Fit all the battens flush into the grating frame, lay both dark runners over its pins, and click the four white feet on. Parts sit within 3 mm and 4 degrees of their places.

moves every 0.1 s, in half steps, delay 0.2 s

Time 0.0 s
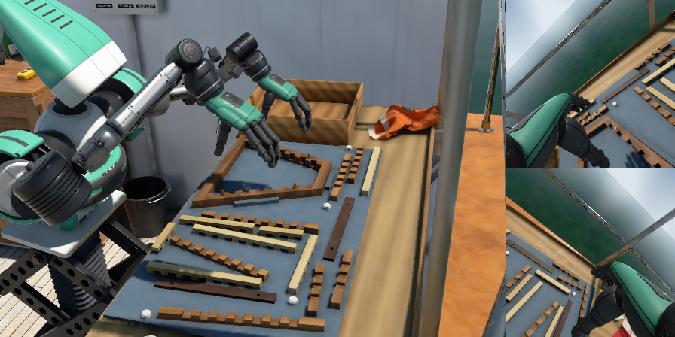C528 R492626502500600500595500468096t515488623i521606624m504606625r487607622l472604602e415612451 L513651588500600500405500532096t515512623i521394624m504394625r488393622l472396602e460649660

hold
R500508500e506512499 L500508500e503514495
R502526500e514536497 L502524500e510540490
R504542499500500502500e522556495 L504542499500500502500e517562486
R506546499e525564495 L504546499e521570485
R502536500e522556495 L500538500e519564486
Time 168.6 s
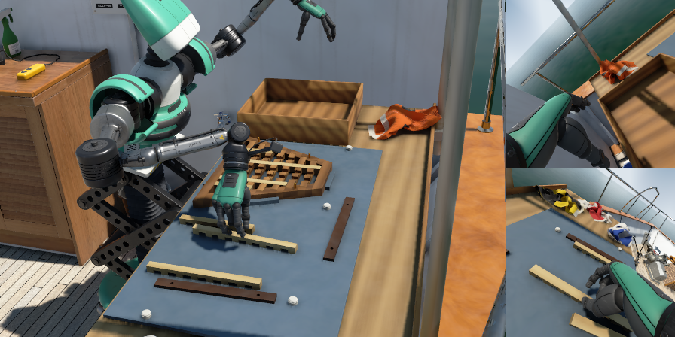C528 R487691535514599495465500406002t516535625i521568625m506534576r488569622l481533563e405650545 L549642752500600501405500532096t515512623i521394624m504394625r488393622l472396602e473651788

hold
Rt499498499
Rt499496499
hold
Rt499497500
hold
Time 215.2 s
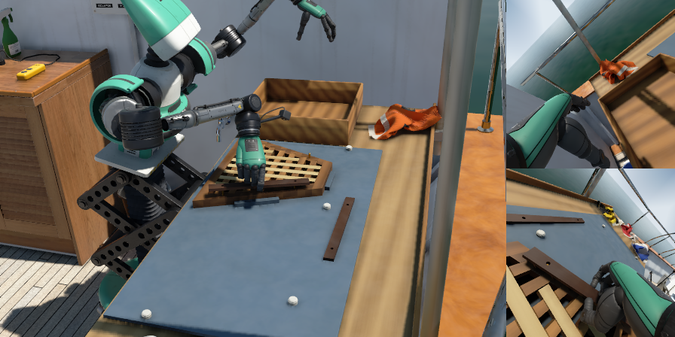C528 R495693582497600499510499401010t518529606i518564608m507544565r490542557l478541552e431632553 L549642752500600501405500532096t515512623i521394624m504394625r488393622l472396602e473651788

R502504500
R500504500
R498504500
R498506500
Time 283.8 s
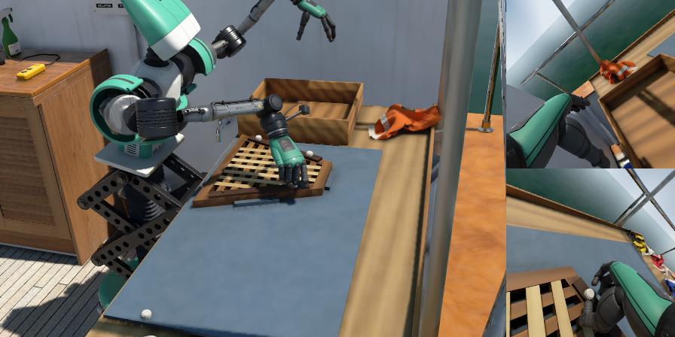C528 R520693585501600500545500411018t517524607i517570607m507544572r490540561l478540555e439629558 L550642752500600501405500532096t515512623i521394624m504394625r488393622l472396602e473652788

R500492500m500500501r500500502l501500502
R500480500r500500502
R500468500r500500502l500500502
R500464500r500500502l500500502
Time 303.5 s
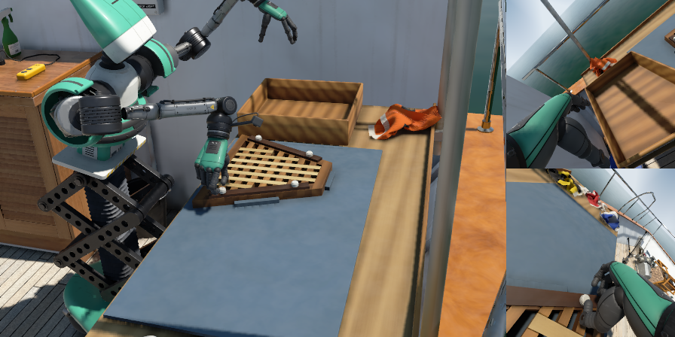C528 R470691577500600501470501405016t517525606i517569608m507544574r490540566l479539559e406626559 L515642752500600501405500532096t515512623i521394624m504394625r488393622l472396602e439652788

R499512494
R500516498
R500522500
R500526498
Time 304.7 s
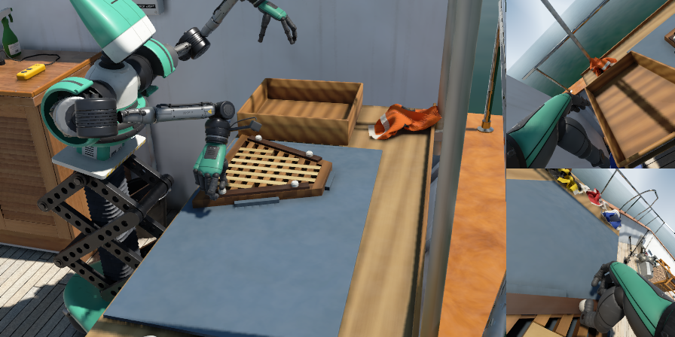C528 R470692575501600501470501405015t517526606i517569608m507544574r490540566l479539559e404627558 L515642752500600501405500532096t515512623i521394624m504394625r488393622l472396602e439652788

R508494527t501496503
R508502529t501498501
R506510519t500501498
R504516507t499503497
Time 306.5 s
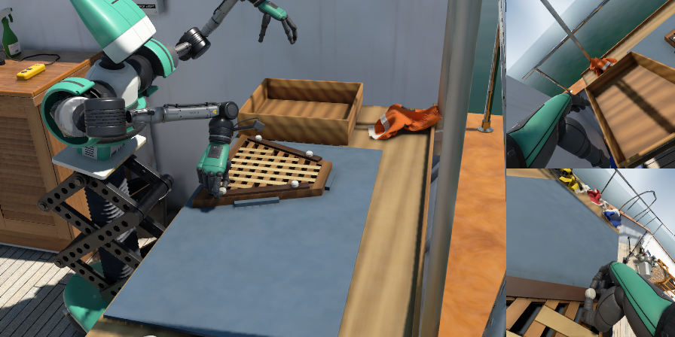C528 R471695580500600500470500405009t517528607i518561608m507544574r490540566l479539559e409628561 L515642752500600501405500532096t515512623i521394624m504394625r488393622l472396602e439651788

Rm500500497r500500497l501501497
Ri501496499m500500497r500500497
Rm500500497l500500498
Rm500500497r500500497l500500498
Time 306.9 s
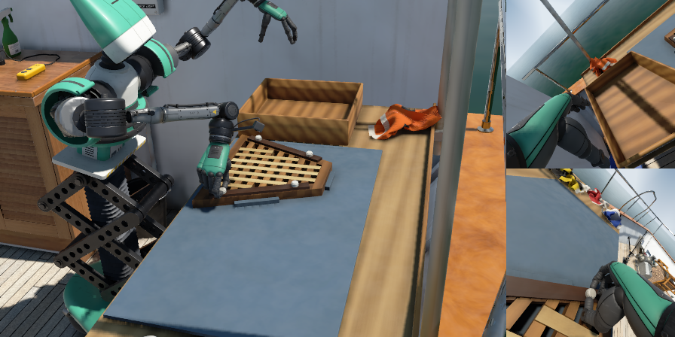C528 R471695581500600500470500405007t518530606i518561608m507544570r490540562l479540556e409628561 L515642752500600501405500532096t515512623i521394624m504394625r488393622l472396602e439651788

Rm500500497r500501498
hold
R500498498m500500498r499501499l500501499
R500494498
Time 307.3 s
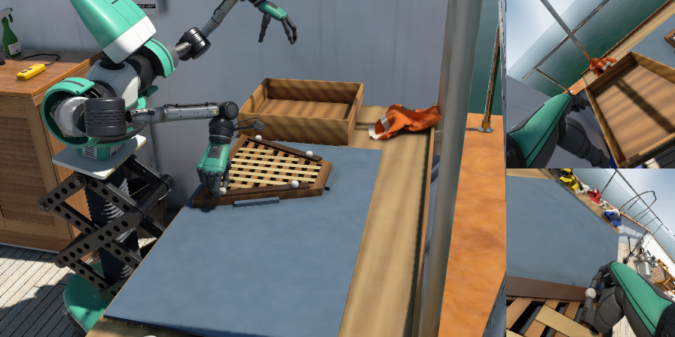C528 R471695581500600500470500405007t518531607i518561608m507544566r491540559l479540554e409628561 L515642752500600501405500532096t515512623i521394624m504394625r488393622l472396602e439651788

R500492498
R500492500r500501499l500501499
hold
hold
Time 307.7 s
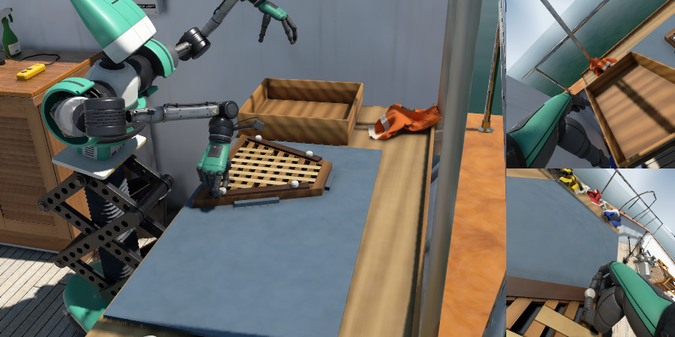C528 R471694581500600500470500405007t518531607i518561608m507544565r490541558l478541553e409628561 L516642752500600501405500532096t515512623i521394624m504394625r488393622l472396602e439651788

Rt500504498i501494498
hold
Rt499503498i500496498
Rt500501499i500499499
Rt500499500i500501500
Rt500498500i500502500
Rt500497500i500502500
Rt500497500i500503500
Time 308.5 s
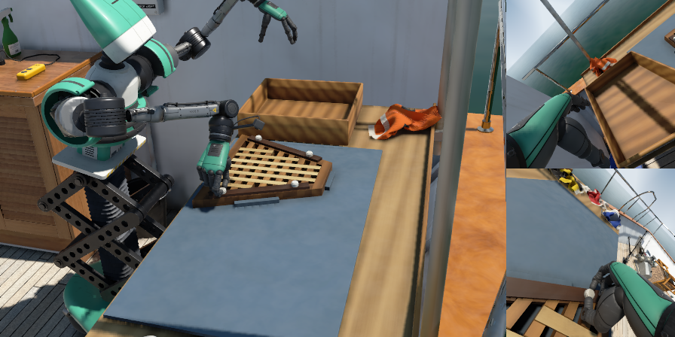C528 R471694581500600500470500405008t518530607i518562609m507544565r490542557l478542552e409627561 L515642752500600501405500532096t515512623i521394624m504394625r488393622l472396602e439651788

Rt499494500i499507499m500499504r500499502l500499502
Rt498490501i498512499m500500506r500499504l501497503
Rt498487502i498514501m500500506l501498503
Rt499492501m499500505l500500502
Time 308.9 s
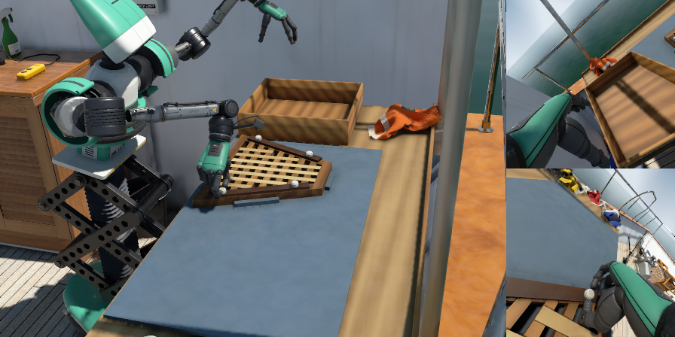C528 R471694581500600500470500405019t517522607i517570608m507543568r490541559l478540554e409627561 L515642752500600501405500532096t515512623i521394624m504394625r488393622l472396602e439651788

Ri499505501r500500502l500500502
Rm500500502r500500502
Rr500500502l500500502
Rm500500501r500500502
R500498500r500500502l501500502
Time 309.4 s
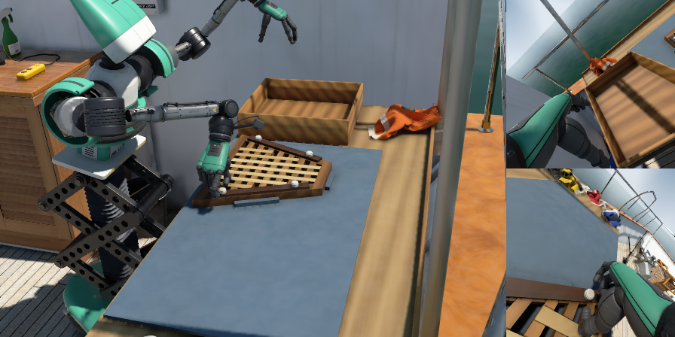C528 R471694581500600500470500405032t516515608i516579609m506544573r490541563l478539557e409628561 L515642752500600501405500532096t515512623i521394624m504394625r488393622l472396602e439651788

R500486500r500500502e496488503
R500472500e495480505
R500456500l500500501e492466510
R500442500e488460511
R500434500e488460513
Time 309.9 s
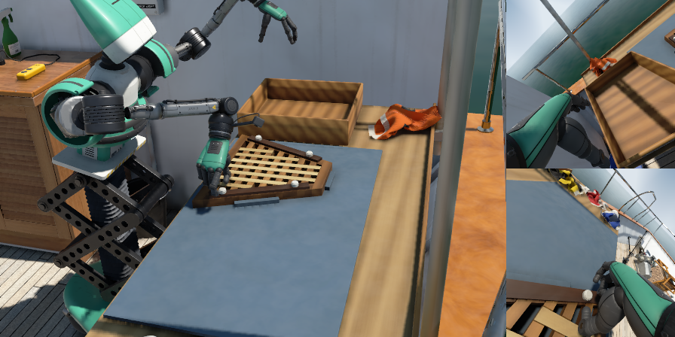C528 R471690580500600500470500405032t516515608i516579609m506543574r490541566l479539559e407623562 L515642752500600501405500532096t515512623i521394624m504394625r488393622l472396602e439652788

R500434500e487458515
R500434500e487460515
R500432500500498500500e486468511
R502428502500490500500
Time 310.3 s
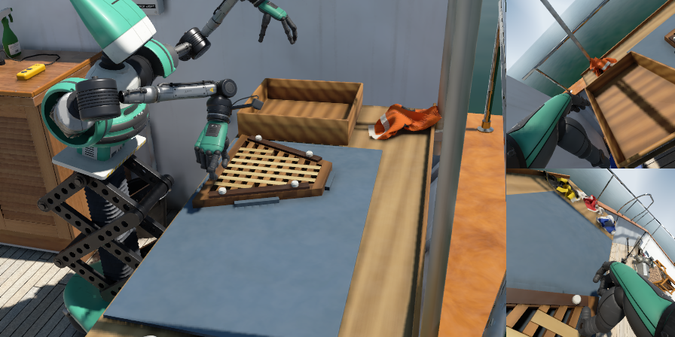C528 R471676580500600500470500405032t516515608i516579609m506543574r490541566l479539560e405614565 L515642752500600501405500532096t515512623i521394624m504394625r488393622l472396602e439652788

R505430503500482500500
R507450503500474500500
R509476502500468500500
R511492504500464500500
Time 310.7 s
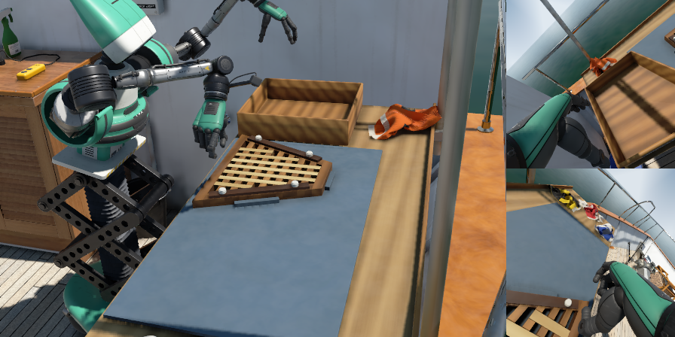C528 R472661581500600500479500402032t516515608i516579609m506543574r490541566l479539560e401610566 L515642752500600501405500532096t515512623i521394624m504394625r488393622l472396602e439651788

R511498504500464500500
R509500504500464500500e481500490
R509500504500462500500e480500490
R509498504500462500500
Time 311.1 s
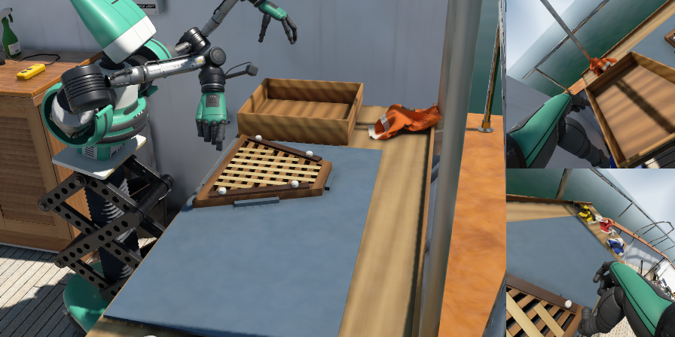C528 R474660582500600500505500400032t516515608i516579609m506543574r490541566l479539560e398611563 L515642752500600501405500532096t515512623i521394624m504394625r488393622l472396602e439651788

R509500504500464500500
R509500502500464500500
R509500504500464500500
R509498504502464498500
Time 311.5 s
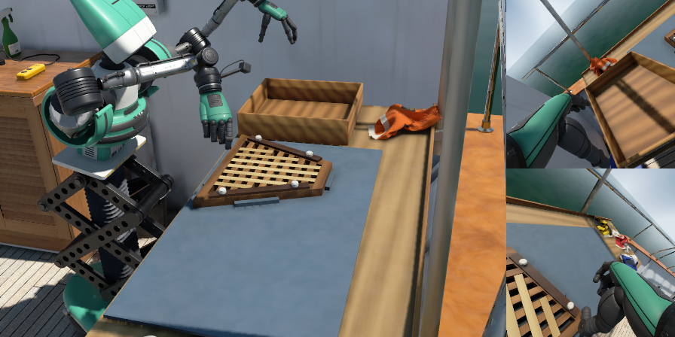C528 R476660583500600500533500406032t516515608i516579609m506543574r490541566l479539560e394612561 L515642752500600501405500532096t515512623i521394624m504394625r488393622l472396602e439652788

R509500504502464500500
R511500504500464500500
R511500504500462500500
R509500504500462500500
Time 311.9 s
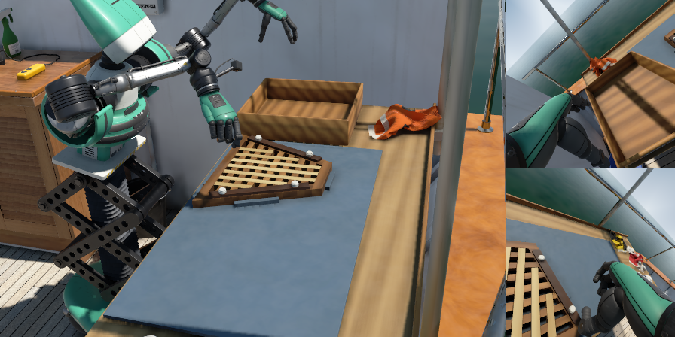C528 R479660583500600500557501418032t516515608i516579609m506543574r490541566l479539560e391615557 L515642752500600501405500532096t515512623i521394624m504394625r488393622l472396602e439652788

R509500502500464498500
R509500504500464498500
R509500504502464500500
R509500504502464500500
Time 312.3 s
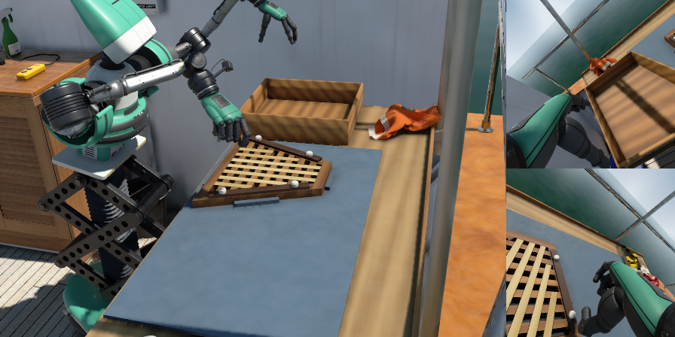C528 R481660584500600500578500437032t516515608i516579609m506543574r490541566l479539560e388619554 L515642752500600501405500532096t515512623i521394624m504394625r488393622l472396602e439652788

R509500504500464500500
R509500504500462500500
R511498504502462500500
R511500502502464500500e493508495
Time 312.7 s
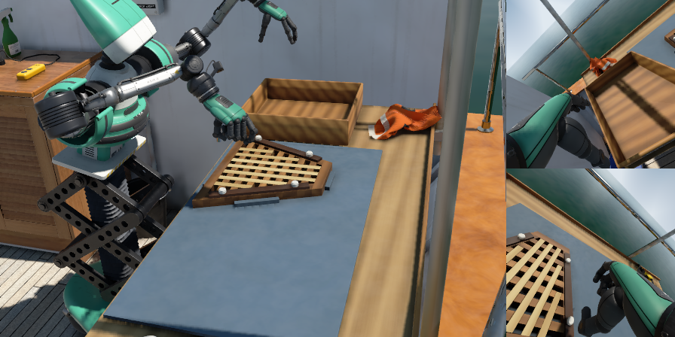C528 R483660585500600500592500461032t516515608i516579609m506543574r490541566l479539560e386623552 L515642752500600501405500532096t515512623i521394624m504394625r488393622l472396602e439652788

R509500504500464500500
R509498504500464500500
R509500504500464500500
R509500502500466500500
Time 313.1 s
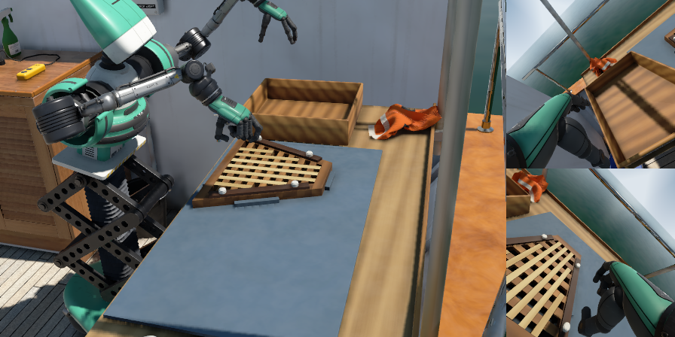C528 R485660586500600500599500487032t516515608i516579609m506543574r490541566l479539560e385625551 L515642752500600501405500532096t515512623i521394624m504394625r488393622l472396602e439652788

R507500503500470500500
R505500503502476500500
R504500501502484500500
R502498500500492498500
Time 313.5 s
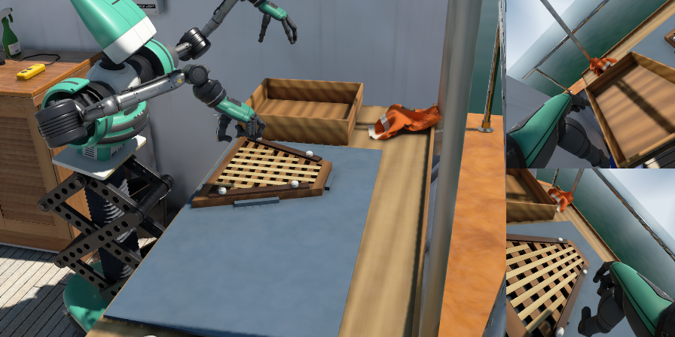C528 R487660587500600500599500511032t516515608i516579609m506543574r490541566l479539560e386627551 L515642752500600501405500532096t515512623i521394624m504394625r488393622l472396602e439652788

hold
R498500500500500500500
hold
R500500500
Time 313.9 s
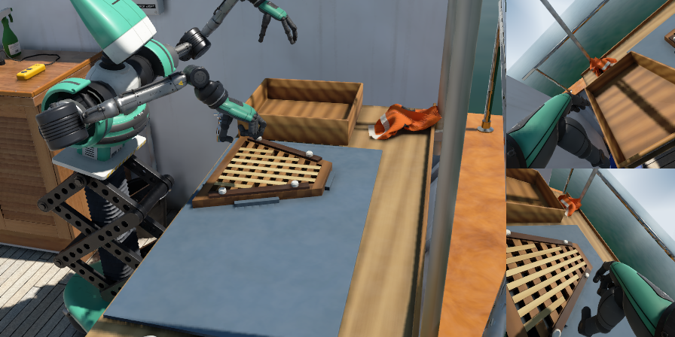C528 R488659587501600500599499517032t516515608i516579609m506543574r490541566l479539560e386627550 L515642752500600501405500532096t515512623i521394624m504394625r488393622l472396602e439652788

hold
hold
hold
hold
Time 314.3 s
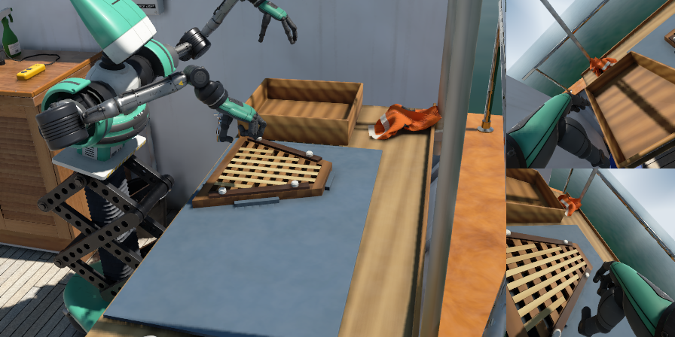C528 R488660587500600500599500517032t516515608i516579609m506543574r490541566l479539560e386627551 L515642752500600501405500532096t515512623i521394624m504394625r488393622l472396602e439652788

hold
hold
hold
hold
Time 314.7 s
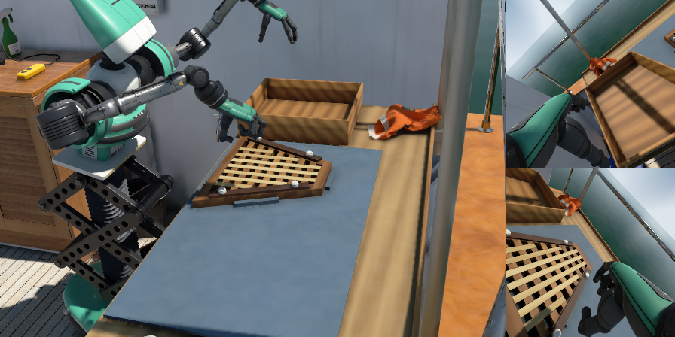C528 R488660587500600500599500517032t516515608i516579609m506543574r490541566l479539560e386627551 L515642752500600501405500532096t515512623i521394624m504394625r488393622l472396602e439652788

done
